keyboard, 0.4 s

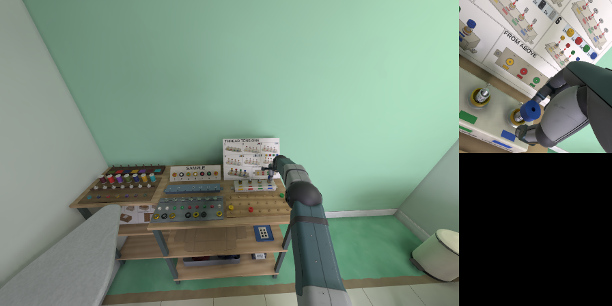R 271 671 781, 0 100 0, 14 0 99, 22, tips 15 21 124, 15 73 126, 6 43 74. Camera 764, 0 52 85, 100 0 0

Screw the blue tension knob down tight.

> d11 s19 e1 x1 index 0 -1 -1
